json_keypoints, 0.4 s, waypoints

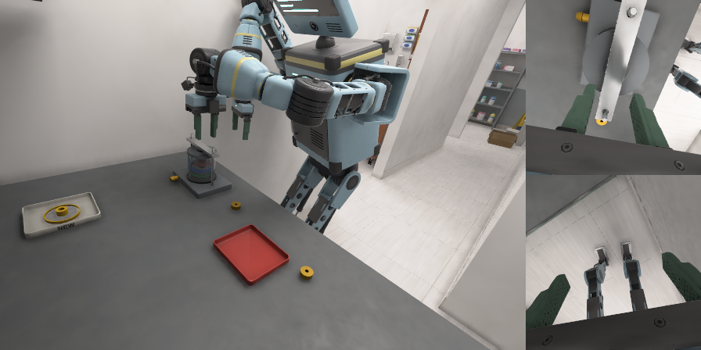R 359 -71 118, 0 0 -100, 0 -100 0, 110. L 548 117 182, 0 1 -100, -96 -28 0, 42. Base. Camera 747 882 461, -43 -78 -46, -90 42 12
{"right": {"points": [358.6, -71.2, 238.2, 358.7, -6.2, 118.1, 358.7, -136.2, 118.2]}, "left": {"points": [548.2, 116.3, 301.6, 518.8, 108.7, 181.4, 578.0, 126.1, 181.7]}, "base": [0.0, 0.0, 0.000]}

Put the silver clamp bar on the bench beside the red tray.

{"right": {"points": [358.4, -71.2, 238.1, 358.5, -6.2, 118.2, 358.5, -136.2, 118.1]}, "left": {"points": [558.2, 84.3, 301.3, 529.2, 76.6, 181.1, 588.5, 93.9, 181.5]}}
